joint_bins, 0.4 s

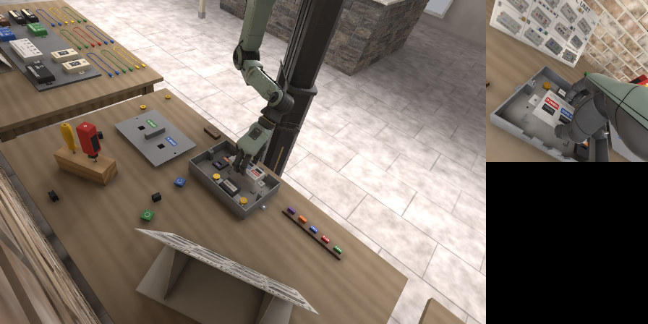R joints -108 -15 114 -34 -82 63, 74 361 89, 1 0 -100, 72 69 1, 52, tips 20 20 149, 30 91 150, 8 91 150, -13 51 67. Torso joints 831. Base. Camera 245 1071 835, -14 -69 -71, -99 3 17

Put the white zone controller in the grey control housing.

128 129 112 128 142 136 82 128 128 128 128 128 128 128 128 128 128 128 128 128 128 128 128
